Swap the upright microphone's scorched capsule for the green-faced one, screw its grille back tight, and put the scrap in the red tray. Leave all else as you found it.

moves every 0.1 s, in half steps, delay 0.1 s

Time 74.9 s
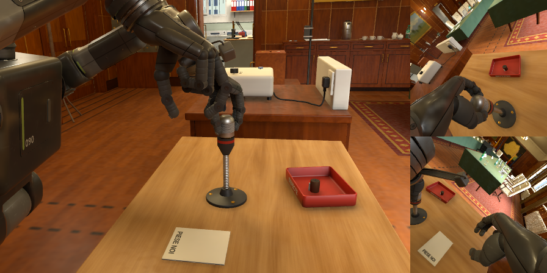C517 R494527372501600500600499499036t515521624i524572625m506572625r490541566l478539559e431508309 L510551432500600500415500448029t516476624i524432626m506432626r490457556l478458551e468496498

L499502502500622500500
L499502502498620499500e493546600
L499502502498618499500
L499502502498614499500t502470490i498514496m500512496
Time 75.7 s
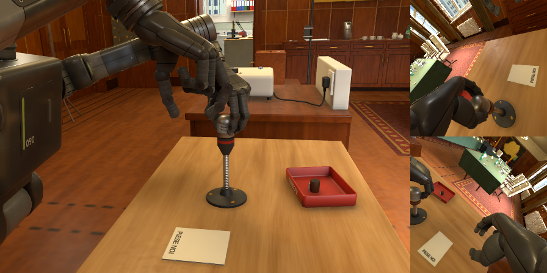C517 R494527372501600500600499499036t515521624i524572625m506572625r490541566l478539559e431508309 L510551432499600501446499584029t516477624i524432625m506432626r490457556l478458551e468515524

L499502502498606499500
L501502503500614500500t501472491i498513496m499511496
L499502502498592499500t500486497i499507498m500505498
L499500502498550499500t500501500i500501500m501500500
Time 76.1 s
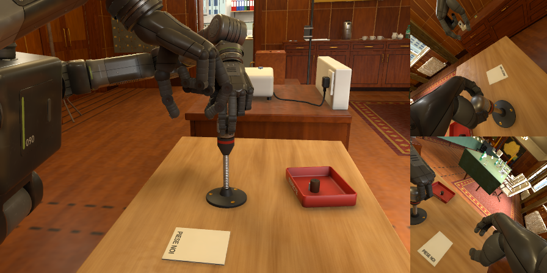C517 R494527372501600500600499499036t515521624i524572625m506572625r490541566l478539559e431508309 L510551432500600501514499599029t517477624i524432625m506432626r490457556l478458551e473526513

Lt499501500i500499500m500499500
Lt499501500i500499500m500498500
Lt499501500i500498500m500498500
Lt500503500i500497500m500497500
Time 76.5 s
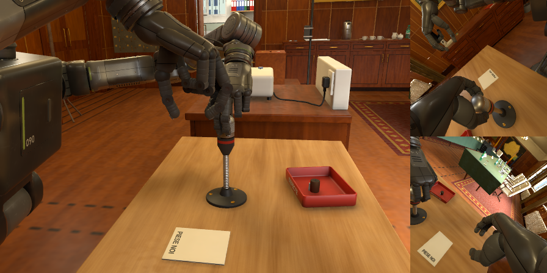C517 R494527372501600500600499499036t515521624i524572625m506572625r490541566l478539559e431508309 L510552432500600500527500596035t517479625i524429626m506430626r490457556l478458551e474526511

Lt499503500i499496500m500496500r500501502l500501501
Lt499501500r500502506l501502505
L499498502500490500500i500499500r500501504l500502504
L499498502500452500500t499499500r500501503l501502504
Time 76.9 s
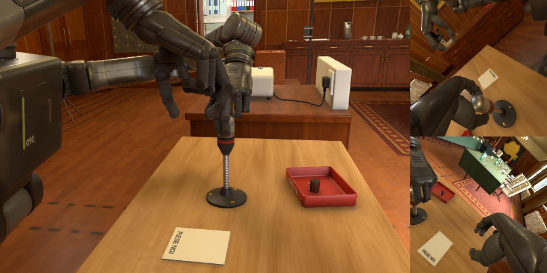C517 R494527372501600500600499499036t515521624i524572625m506572625r490541566l478539559e431508309 L510552432500600500525500597040t516481625i524426626m507426626r490459560l479460555e474526512

L498498504500412500500r500502503l500501504
L496496503498394499500r500502503e473466565
L496496503498394499500r500501503l500500502
L497498501498398499500l501500501
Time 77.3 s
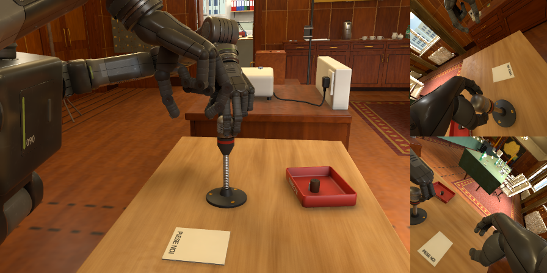C517 R494527373501600500600499499036t515521624i524572625m506572625r490541566l478539559e431508309 L510552432500600501461500592040t515481625i524426626m506426626r491461564l478461559e469521523

L498500499500398500500
L498498499500396500500r500499501l500500501e502462479
L498496499500390500500
L499498502498384499500
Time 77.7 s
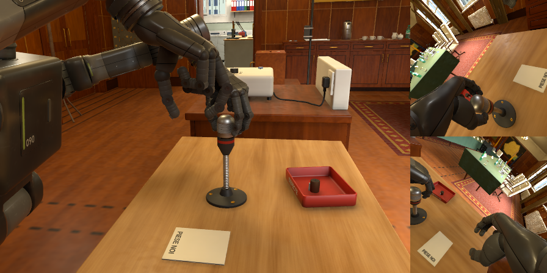C517 R494527372501600500600499499036t515521624i524572625m506572625r490541566l478539559e431509309 L510552432499600501410499545040t515481625i524426626m506426626r491460565l479461560e469513520

L499496502498380499500e515454411
L497496501500380500500
L497496501502380501500e509460387
L497498501502378501500e491440383
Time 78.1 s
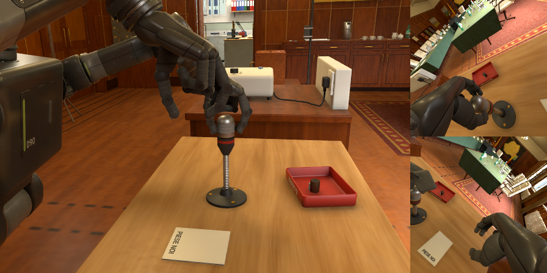C517 R494527372501600500600499499036t515521624i524572625m506572625r490541566l478539559e431508309 L510552432500600500406499465040t515481625i524426626m506426626r491460565l478461560e471505502

L497498501502376501500e479434376
L498498504500376500500
L499494502501378498500e494506395
L496498503500394500500t500495500i500505500m500505500e487502412
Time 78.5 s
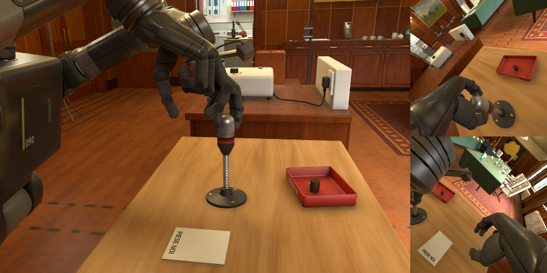C517 R494527372501600500600499499036t515521624i524572625m506572625r490541566l478539559e431508309 L510552432500600500465500406040t515481625i524426626m506426626r491460566l478461560e469498480

L496496503500436500500t500494500i500506500m500506500
L495492504t500494500i500506500m500506500
Lt500496499i499502499m500503499
L496496503500504500500t502478494i498510497m499510496r499500499l500499498
